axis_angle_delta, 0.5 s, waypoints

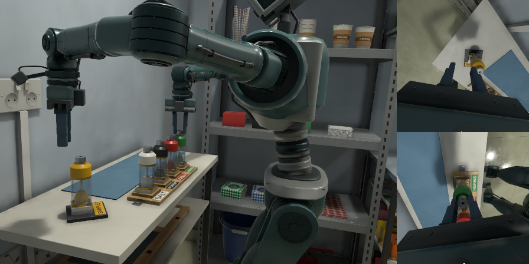R 381 -137 158, -1 0 -100, -98 -20 1, 25. L 468 387 211, 0 0 -100, 51 -86 0, 36. Base. Camera -21 978 369, 28 -94 -18, -96 -29 5

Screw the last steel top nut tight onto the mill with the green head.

right position: 0.0 0.0 -0.1; rotation: -0.01 0.01 -1.00 63.0; gripper: 0.0
left position: 0.0 0.0 0.0
base: 0.0 0.0 0.0
